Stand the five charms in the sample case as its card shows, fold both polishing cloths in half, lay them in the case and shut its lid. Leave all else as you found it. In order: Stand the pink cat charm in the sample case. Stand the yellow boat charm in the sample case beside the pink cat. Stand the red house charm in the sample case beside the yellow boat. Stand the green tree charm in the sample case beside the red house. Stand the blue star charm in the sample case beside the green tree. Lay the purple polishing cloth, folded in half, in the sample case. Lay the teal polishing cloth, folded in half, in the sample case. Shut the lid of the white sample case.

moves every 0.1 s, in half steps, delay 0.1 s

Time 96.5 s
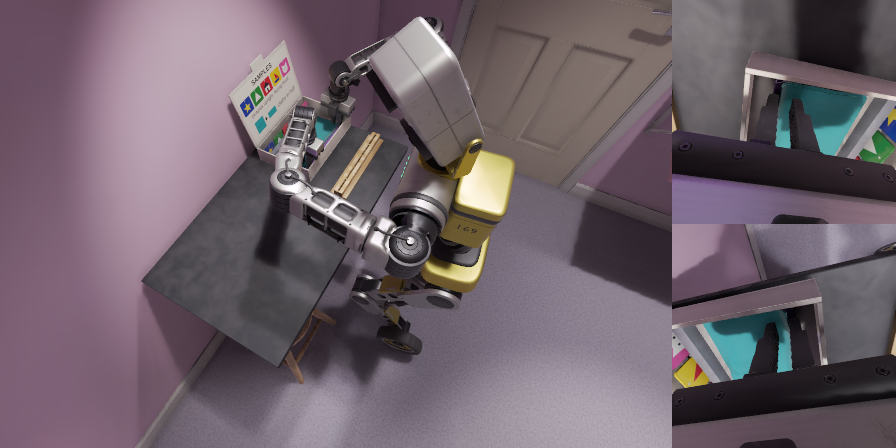C561 R492728478491599505587510453014e564658497 L467727431491599505413490548014e468660358

L500500500
hold
hold
R503496497499500496500 L501496499499500496500
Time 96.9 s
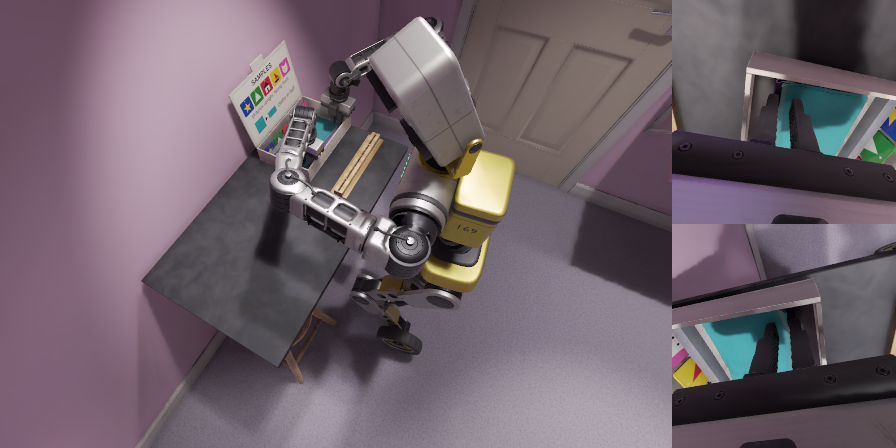C561 R492727478491599505587510453014e564658497 L467727431491599505413490548014e468660358

R504492496496500493500 L506492497496500493500
R506484497496500493500 L507484496494500491500
R507474499496500490500 L507474496494500491500
R501458499496500493500 L503458497496500493500e504474504
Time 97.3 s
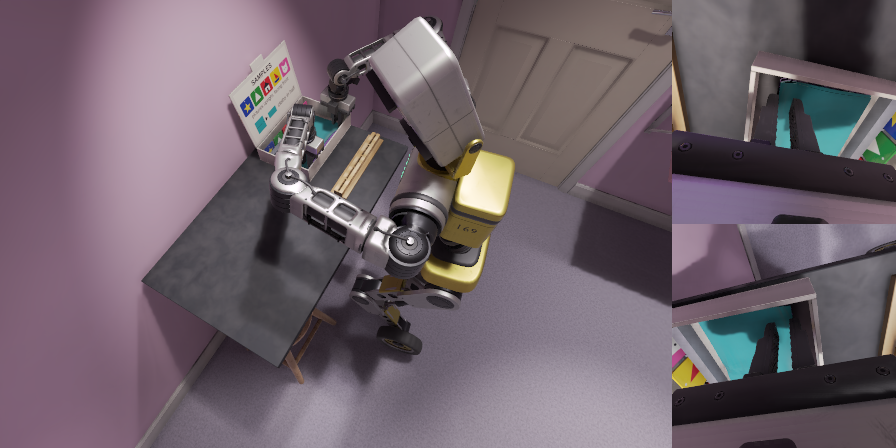C561 R493726477495600503588506452014e563657497 L468726431495600502412495548014e468660358

R497444500497500494515 L499446501497500494515
R496440501499500496500 L494440503
R494442503499500496512 L494442503499500499516
R494454503499500499500 L494454503
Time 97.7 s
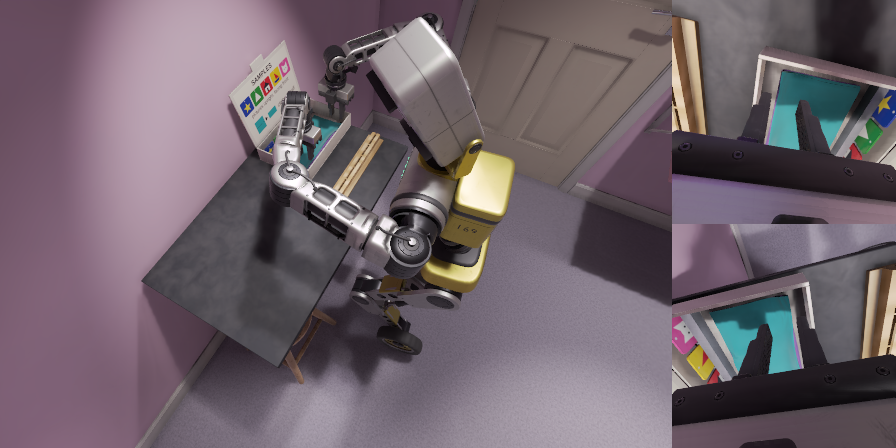C561 R493715477499600500588501452029e562654496 L468715431499600500412499548029e469655359

R497472503 L496470504
R497486503 L499486501
hold
hold
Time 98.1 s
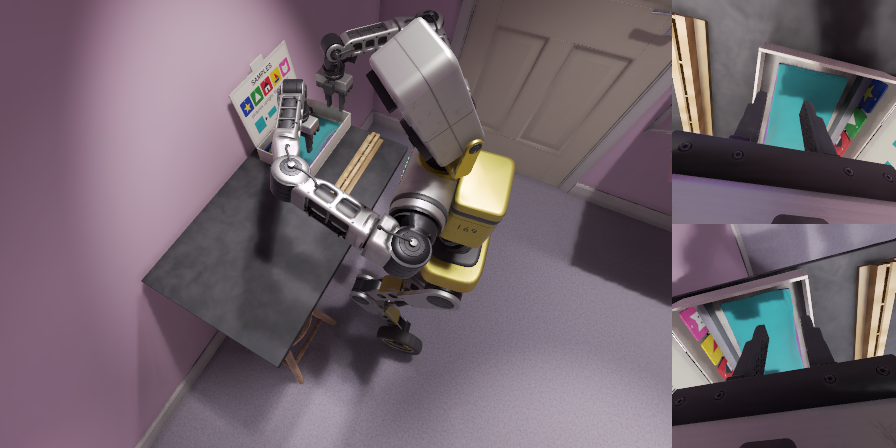C561 R492707478500600500588500452038e562652496 L467707431500600500412500548038e470652359

hold
hold
hold
hold
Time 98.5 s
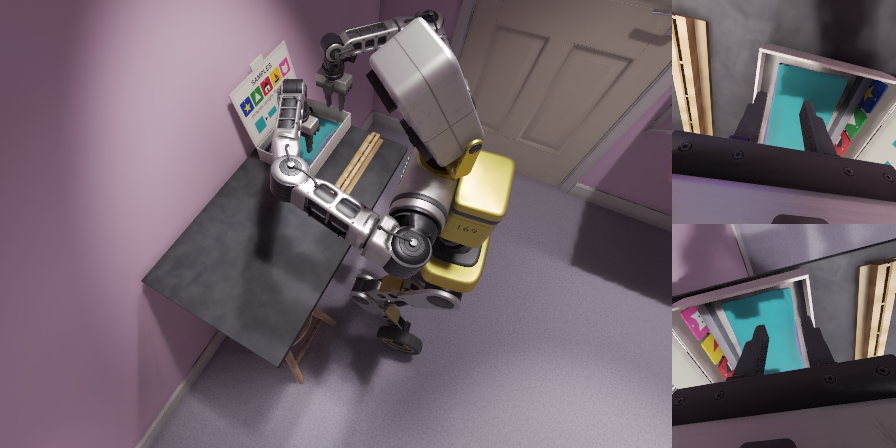C561 R492707478500600500588500452038e561652496 L467707431499600500412500548038e470652359

R496494499504496501503 L497500491
R490488499507490501507 L494498480
R484478498511484503500 L492496466
R480472500516480504506e484476493 L489496455
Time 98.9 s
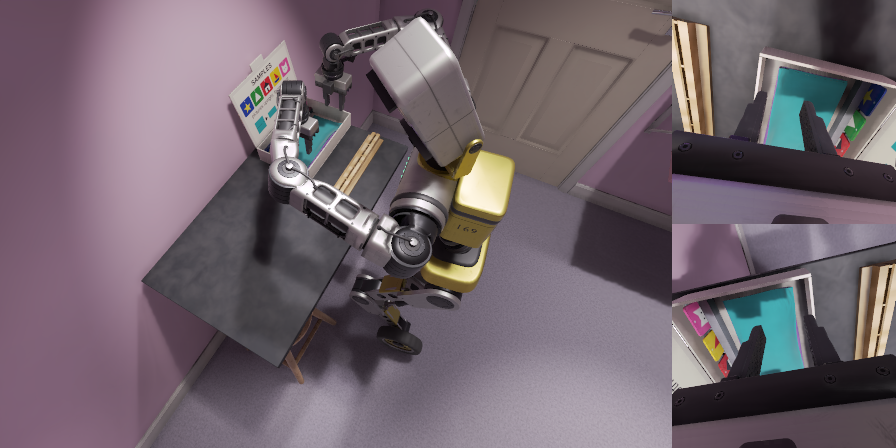C561 R490706477499600503590502457045e560651495 L466707428499600500412500548038e468651355

R476466498517476506500 L489496446
R473464498520472506506 L489494443e478488443
R472464497520472506500 L486494443e481488443
R472464497520472506505 L486496443e482494442
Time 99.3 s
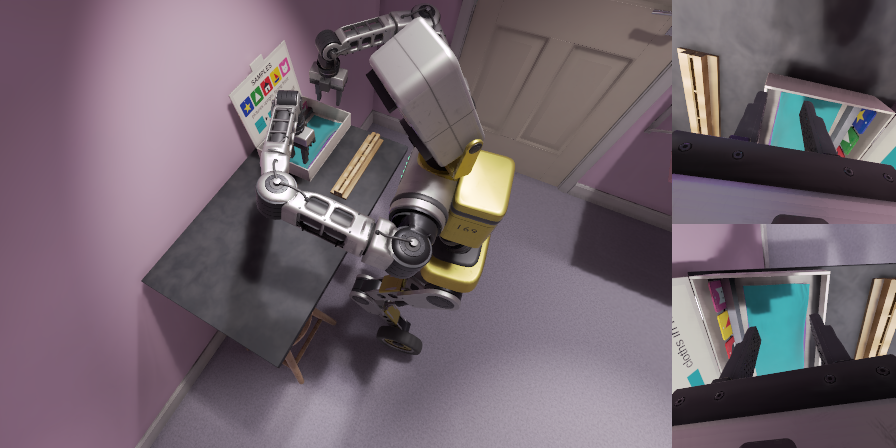C561 R485698477493598516596511476057e556646493 L464706417499600500412499548038e463649343

R472464497520472506500 L488496442e485494442
R470464498520472506506 L488496442
R472464500520472506500 L488496442499500499500
R472464497521472507506 L488494442
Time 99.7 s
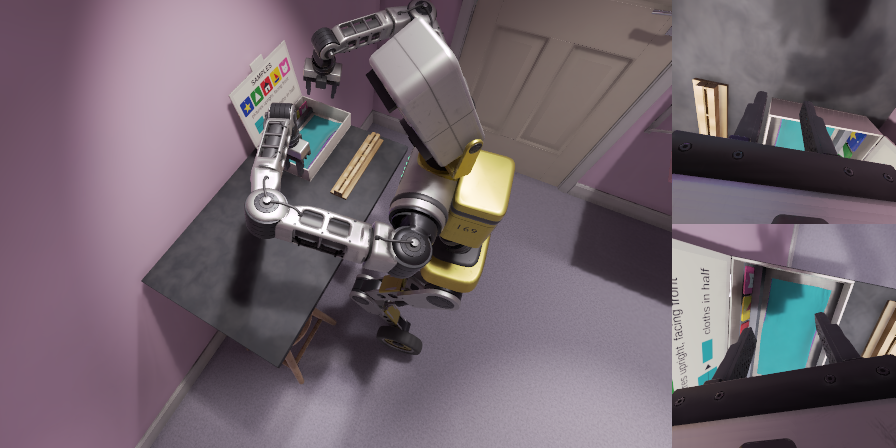C561 R479690476484595528599517499068e552642491 L461705404499600500412499548038e460649330

R472462497521472507500 L486494443
R469462497520472506503 L488496445
R467464498520472506500 L489496452
R465464498520472506503 L490496459
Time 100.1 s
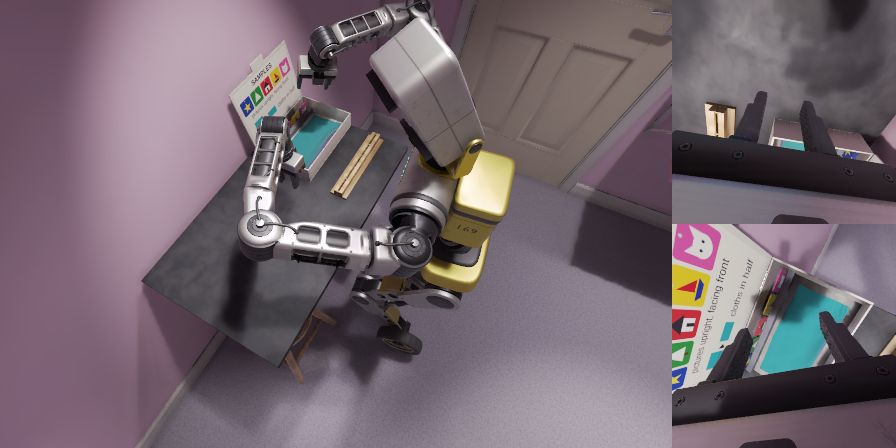C561 R473683476474589537596520520077e551639490 L459704393500600500412500548038e459649321

R463466500520470506500 L493498467
R462468501520472506500 L494498475e503494475
R459470501520472506500 L497498483
R458470500520472506500 L499500490
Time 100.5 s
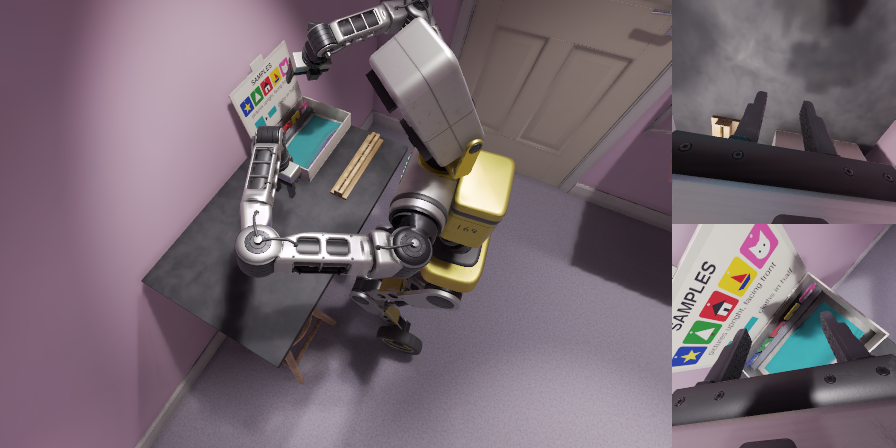C561 R464675476460581543587519546080e548637488 L457704385500600500412500548038e460648313

R456470501521472507500 L499500496
R455472503521472507500
R456472504520472506500
R458472503520472506500
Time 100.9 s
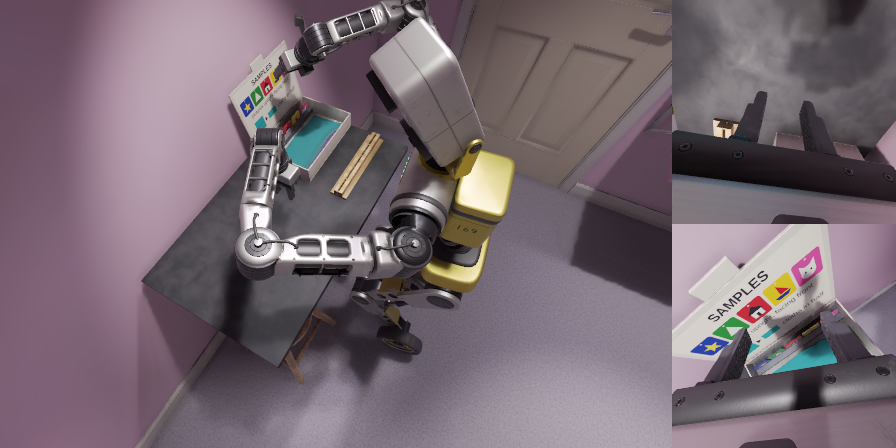C561 R455669476448573545576515564080e546636487 L457704384500600500412500548038e460648312

R456472501520472506500
R455472500520472506500e494492494
R459474501518474507500
R466478500517478506500
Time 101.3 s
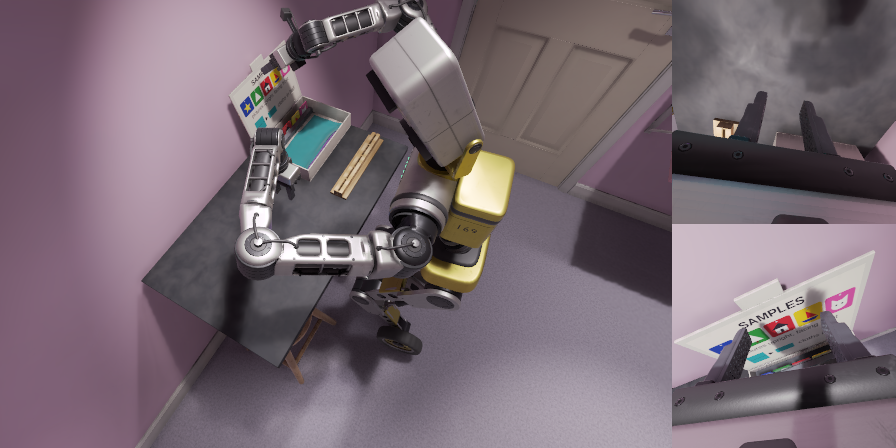C561 R445663476436564543560507580080e545635486 L457704384500600500412500548038e460648312

R475484500511484503500
R482490498507488501500
R492494500
R497498500501498501500
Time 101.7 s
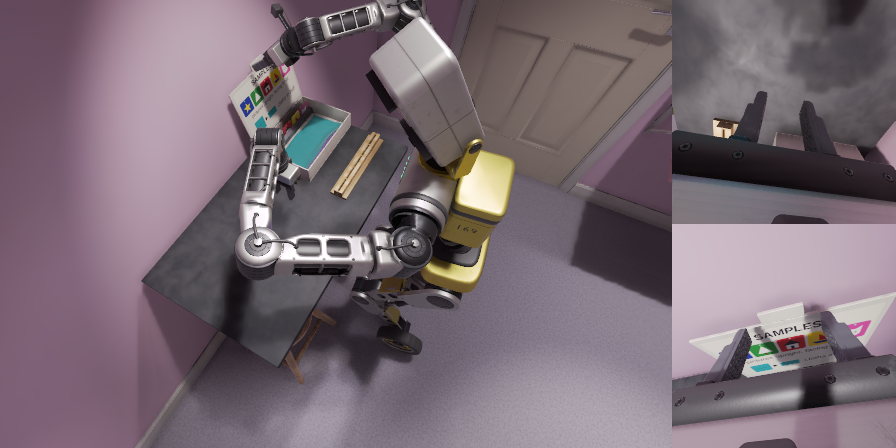C561 R439659476428558539548500588080e544635485 L457704384500600500412500548038e460648312

hold
hold
R493506504500500500497
R486512508
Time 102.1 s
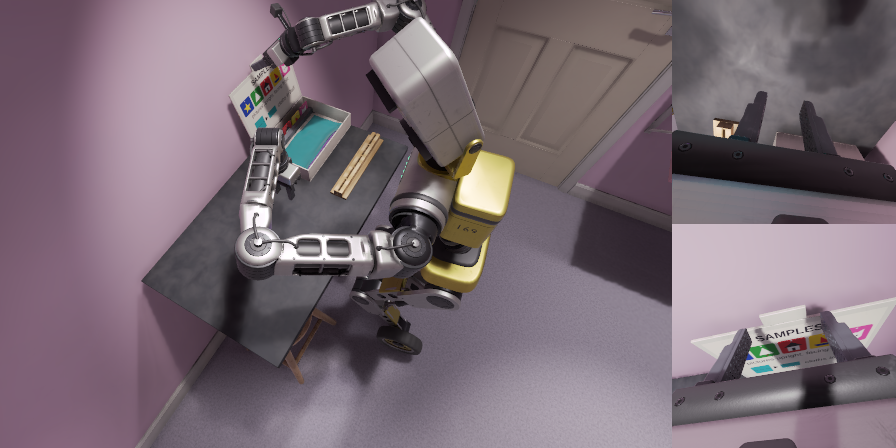C561 R439659476428557539548500588080e543635485 L457704384500600500412500548038e460648312

R480518511500500500496
R479518513
R480516511
R483514508
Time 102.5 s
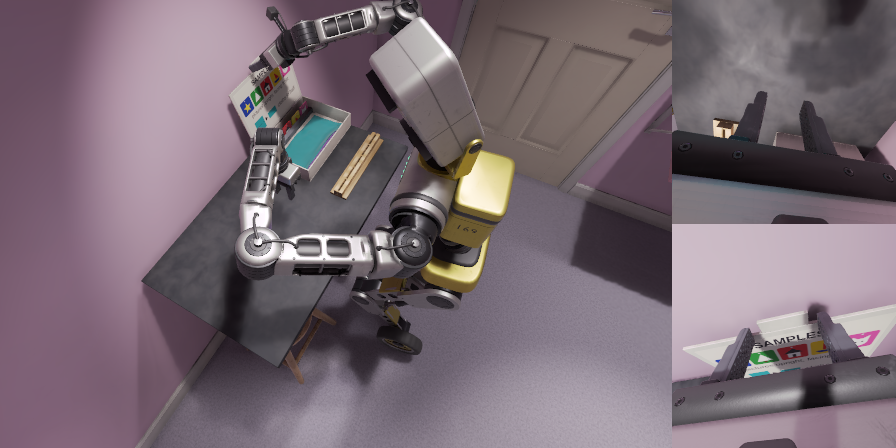C561 R435663479428557539548500588073e540637485 L457704384500600500412500548038e460648312

R490508504
hold
R500500500500500500497
R500500500
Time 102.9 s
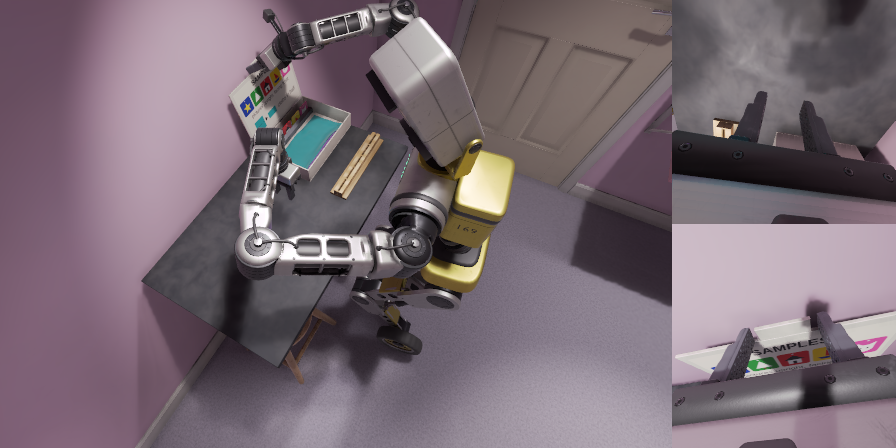C561 R433664479428557539548500588072e539637484 L457704384500600500412500548038e460648312

R500500500500500500497
hold
R500500500500500500497
hold
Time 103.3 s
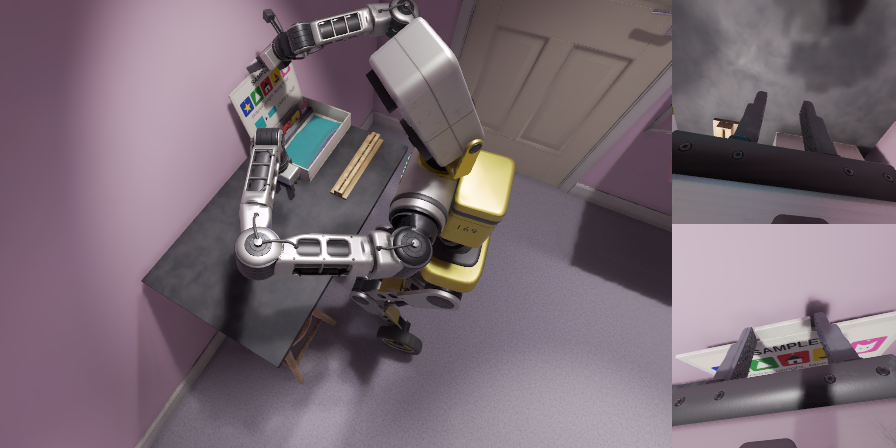C561 R433664479428557539548500588064e539637484 L457704384500600500412500548038e460648312

R500500500500500500497
hold
R500500500500500500497
hold
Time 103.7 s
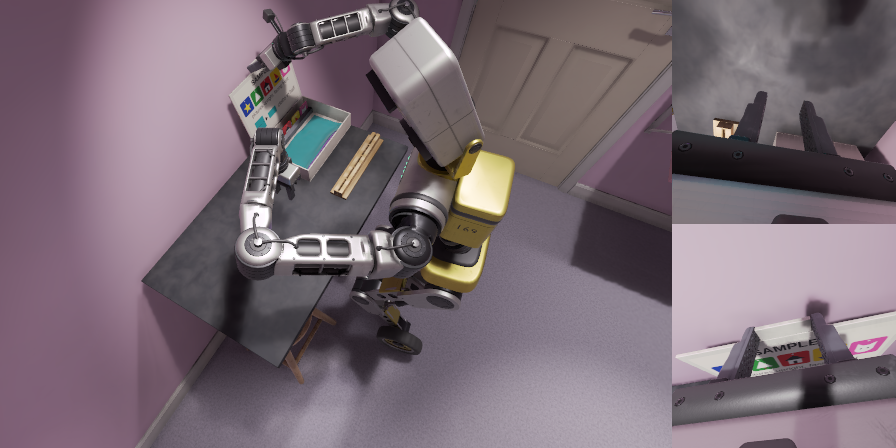C561 R433664479428557539548500588060e539637484 L457704384500600500412500548038e460648312

R501500501500500500497
R503500500
R516498493499500499500
R531496483
R554496472497500494500
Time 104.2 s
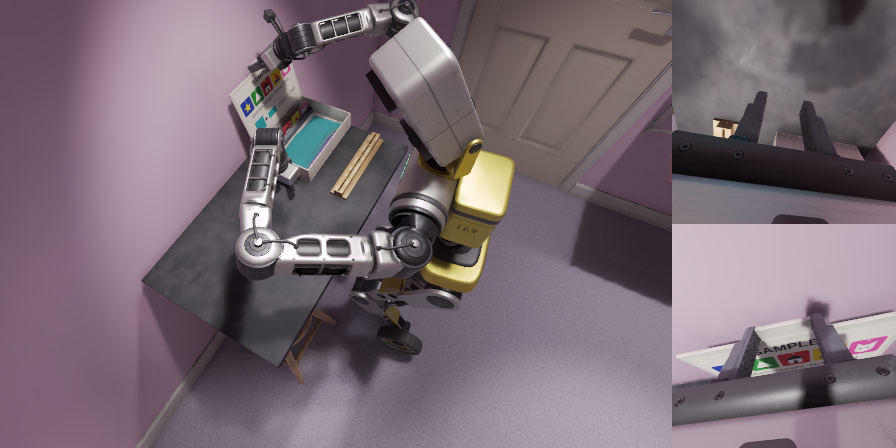C561 R435664478428557539548500588060e542637485 L457704384500600500412500548038e460648312

R572500462496500493500
R585508455492500486500
R592518451487500479500e540486509
R595530451486500474500
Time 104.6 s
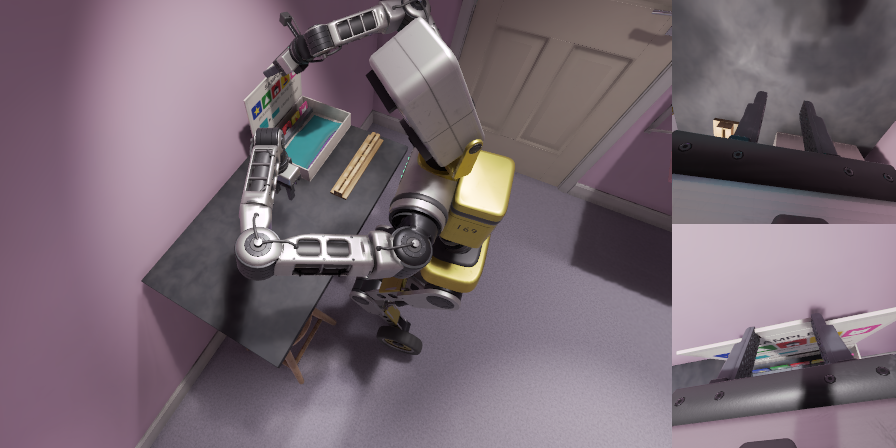C561 R451664469432564536547500588060e550635488 L457704384500600500412500548038e460648312

R595542451485500473500
R589554454485500473500
R584562457485500473500
R578574459485500470500
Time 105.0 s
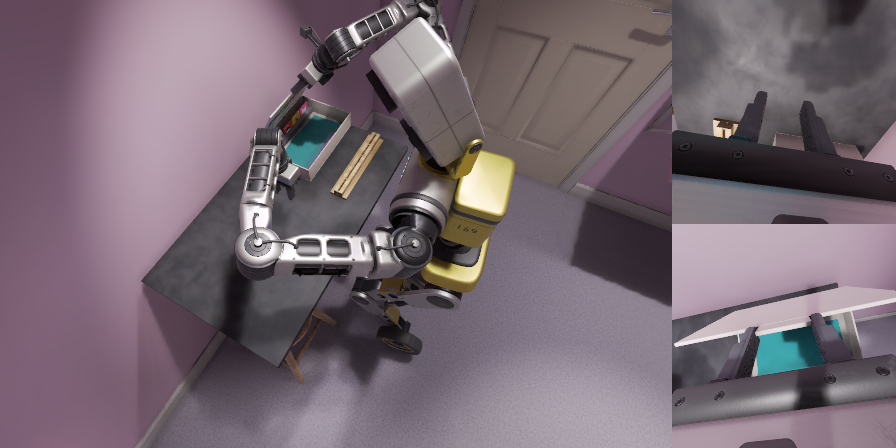C561 R469672460444577530547500588060e555635490 L457704384500600500412500548038e460648312

R571582464485500470500e507514507
R561592468485500473500e501520507
R551598472485500473500e493526507
R541598479486502474500e486528506
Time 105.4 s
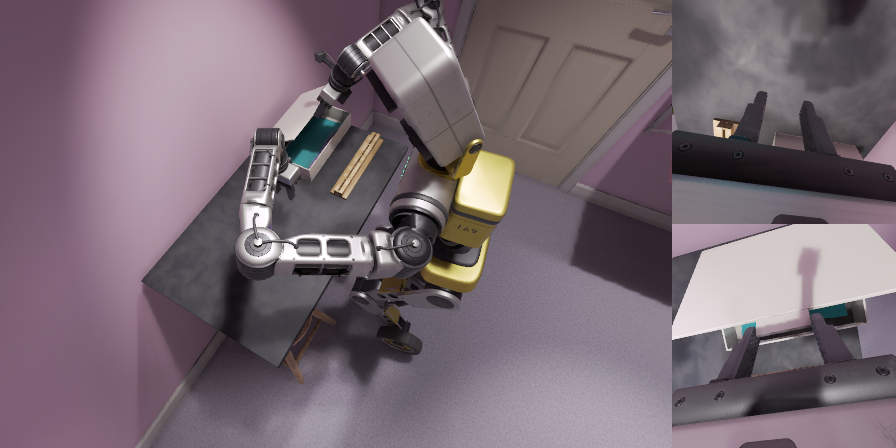C561 R484689452460589521547500588060e557639492 L457704384500600500412500548038e460648312

R530592485487502476500
R518578490489500480500
R510560496493500484500
R506542497496502490500
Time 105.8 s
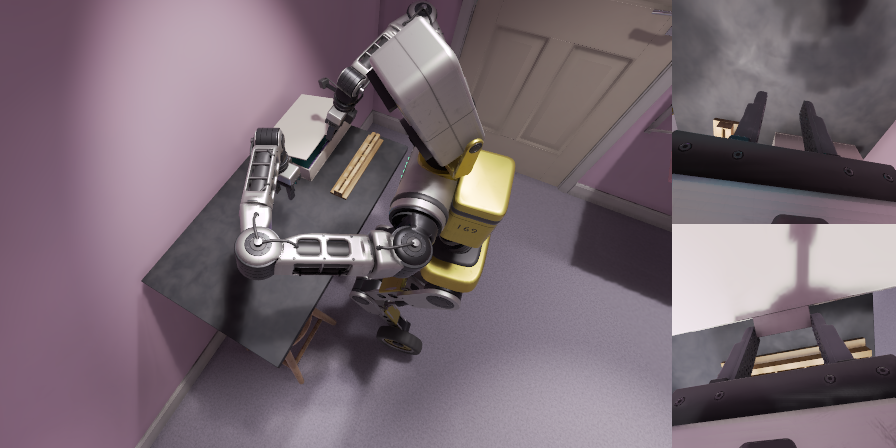C561 R492710448478597512547500588060e553646493 L457704384500600500412500548038e460648312

R501530499496500493500
R500516500
hold
hold
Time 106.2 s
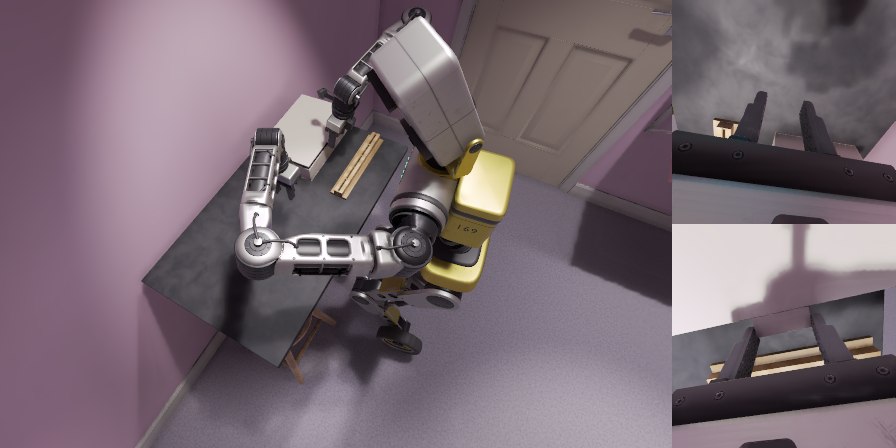C561 R492715448482598510547500588060e552648493 L457704384500600500412500548038e460648312

R499500501500500500514
hold
hold
hold
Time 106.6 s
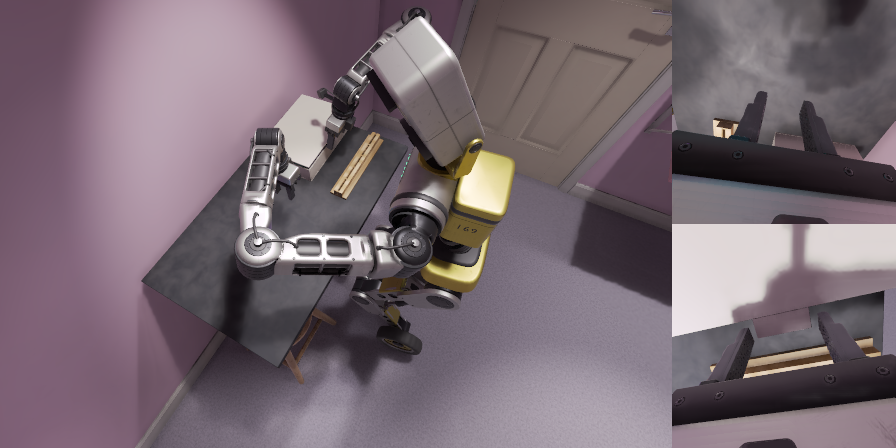C561 R492715448482598510547500588074e552648493 L457704384500600500412500548038e460648312

R501496499
R500484500
R496472501
R480474511
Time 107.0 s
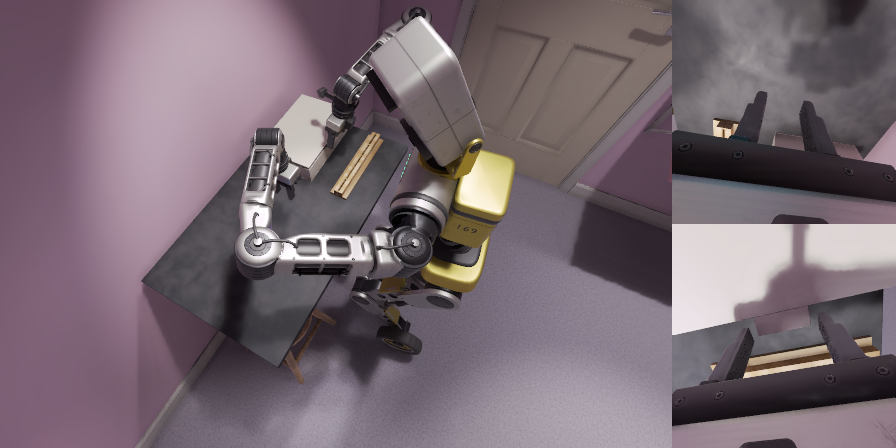C561 R492714448482598510547500588074e552648493 L457704384500600500412500548038e460648312

R462484521
R455498525
R459510521e479500493
R476520513e486500494
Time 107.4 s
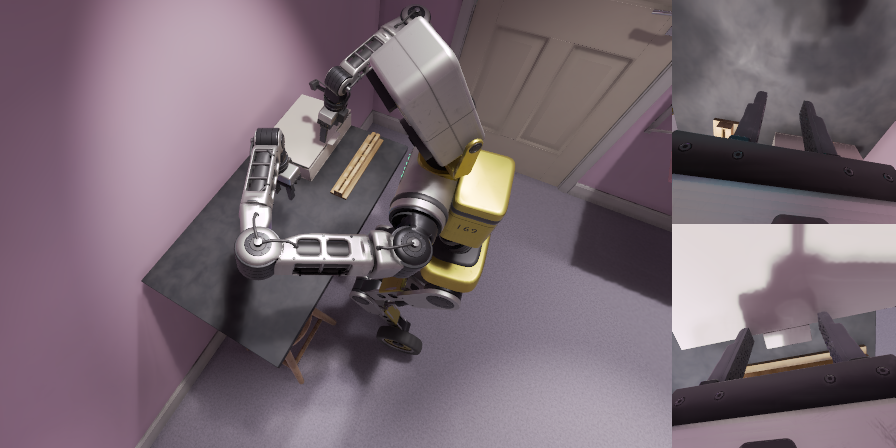C561 R484710452482598509547500588074e549647492 L457704384500600500412500548038e460648312

R493526504
R499522501
R500520500
R500520500
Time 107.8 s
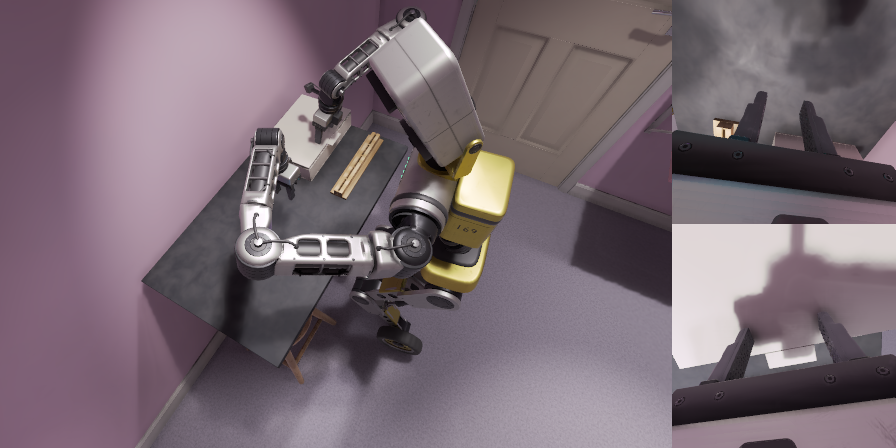C561 R482715453482598510547500588074e548648491 L457703384500600500412500548038e460648312

R500524500
R500524500
R500528500
hold
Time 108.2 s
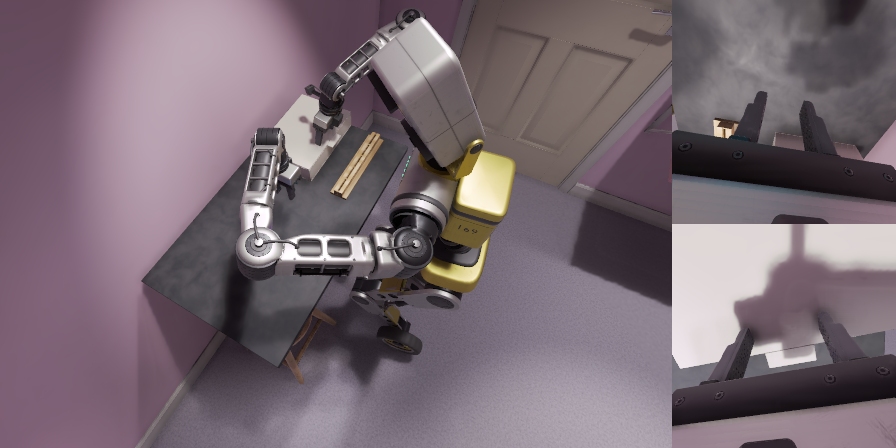C561 R482716453481598510547500588074e548648492 L457703384500600500412500548038e460648312

hold
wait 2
R501512499
R507494496
R520464489
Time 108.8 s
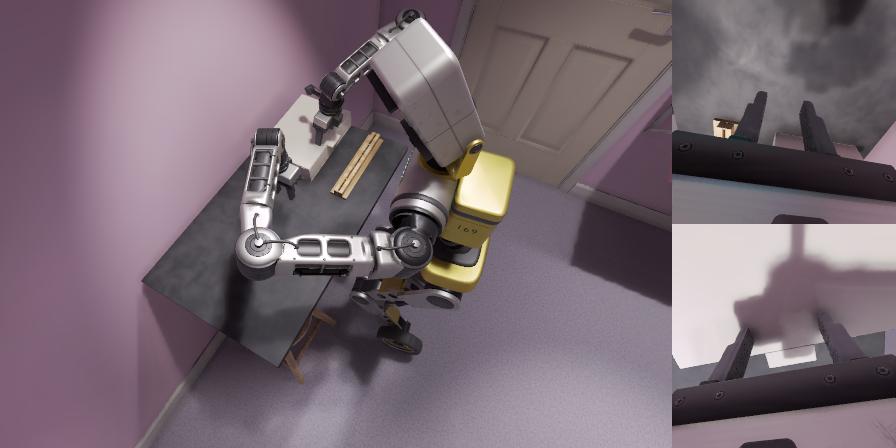C561 R483716453482598509547500588074e548648492 L457704384500600500412500548038e460648312

R530432482
R540426478
R544436476
R537452480e521474499
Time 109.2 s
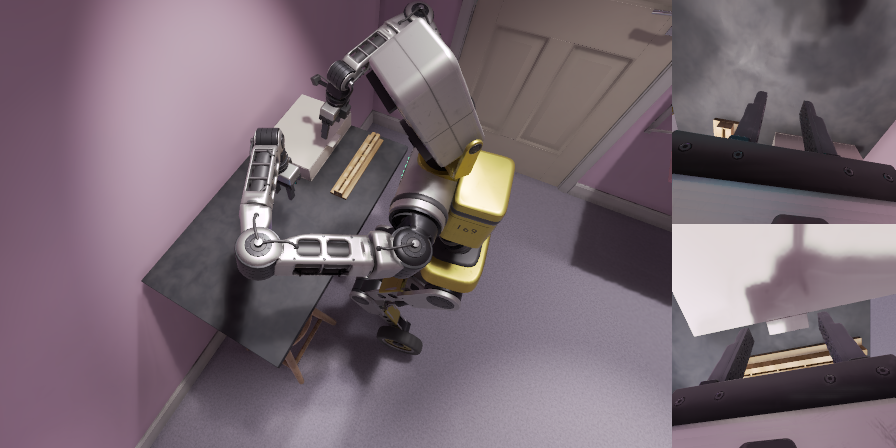C561 R491701448482598510547500588074e554643492 L457703384500600500412500548038e460648312

R526468486
R513486493
hold
hold
